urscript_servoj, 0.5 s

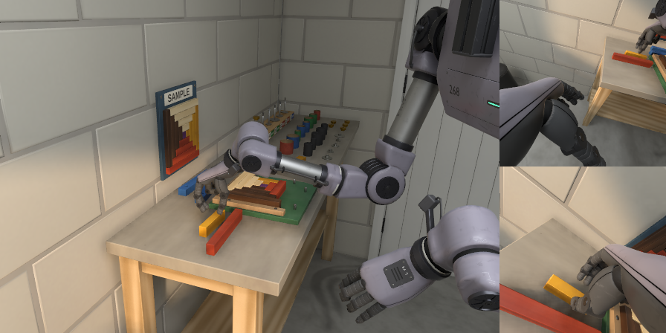R joints 12 -4 95 -21 -74 27, 541 -294 899, 0 0 -100, 89 -46 0, 29, tips 15 25 124, 22 70 126, 5 69 125, -11 40 66, -27 37 60. L joints -34 11 135 -145 69 -153, 237 68 930, -19 -63 -75, -96 -6 28, 96, tips 15 12 123, 26 -105 124, 5 -106 125, -16 -106 122, -40 -102 103. Torso joints 760. Base. Camera 514 675 1387, -7 -93 -36, -100 6 2
servoj([0.2170, -0.0689, 1.6578, -0.3589, -1.2950, 0.4644]) # right
rq_move(177) # right
set_thumb([0.015, 0.025, 0.124]) # right
set_index([0.022, 0.070, 0.126]) # right
set_middle([0.005, 0.069, 0.125]) # right
set_ring([-0.011, 0.040, 0.066]) # right
set_little([-0.027, 0.037, 0.060]) # right
servoj([-0.5981, 0.2006, 2.3530, -2.5240, 1.2126, -2.6687]) # left
rq_move(0) # left
set_thumb([0.015, 0.012, 0.123]) # left
set_index([0.026, -0.105, 0.124]) # left
set_middle([0.005, -0.106, 0.125]) # left
set_ring([-0.016, -0.106, 0.122]) # left
set_little([-0.040, -0.102, 0.103]) # left
set_torso([0.760])
set_base([0.000, 0.000, 0.0000])

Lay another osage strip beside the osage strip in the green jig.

servoj([0.2032, -0.0671, 1.6362, -0.3626, -1.2569, 0.4788]) # right
set_middle([0.005, 0.069, 0.126]) # right
set_ring([-0.011, 0.040, 0.067]) # right
set_little([-0.027, 0.038, 0.060]) # right
servoj([-0.5979, 0.2015, 2.3527, -2.5227, 1.2128, -2.6685]) # left
